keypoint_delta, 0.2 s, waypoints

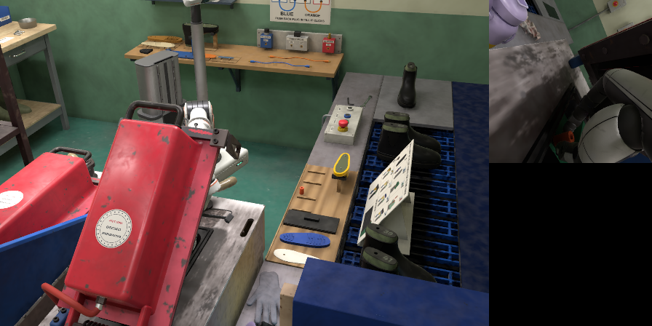R -252 1013 1031, -46 87 -17, -7 -23 -97, 4, tips 21 48 177, 22 83 178, 9 63 89, -14 60 80, -31 59 73. Base. Camera 1947, -2 52 85, 100 3 0

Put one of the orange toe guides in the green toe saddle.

R500499500500499496501501504t500502500i500497499m500500500r500500500l501500500 B500500500
